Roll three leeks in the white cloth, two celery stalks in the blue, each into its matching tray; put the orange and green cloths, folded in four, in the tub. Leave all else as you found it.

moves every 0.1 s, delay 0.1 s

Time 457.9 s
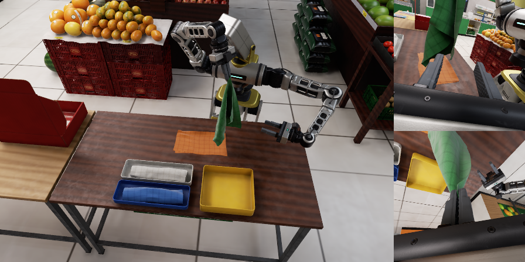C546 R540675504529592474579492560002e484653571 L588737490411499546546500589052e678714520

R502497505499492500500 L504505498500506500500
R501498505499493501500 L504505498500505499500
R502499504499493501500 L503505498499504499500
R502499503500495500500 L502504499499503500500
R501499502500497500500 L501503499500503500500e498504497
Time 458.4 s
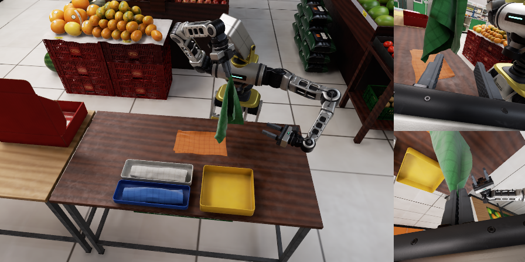C546 R541674507531592477570494571002e483654571 L590740489416500554554500584052e674713515

R500499501500498500500
hold
R500500500
hold
hold
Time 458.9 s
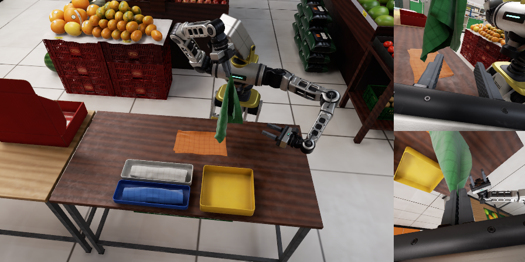C546 R541674507532592477569494572002e483654571 L591740488417500556556500583052e673714514

hold
hold
hold
hold
hold
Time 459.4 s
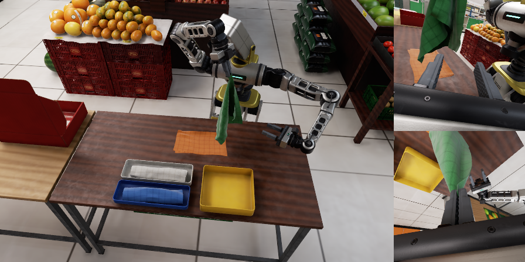C546 R541674507532592477569494572002e483654571 L591740488417500556556500583052e673714514

hold
hold
hold
hold
hold
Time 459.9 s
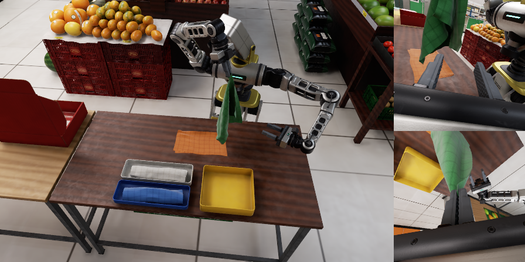C546 R541674507532592477569494572002e483654571 L591740488417500556556500583052e673714514

hold
hold
hold
hold
hold
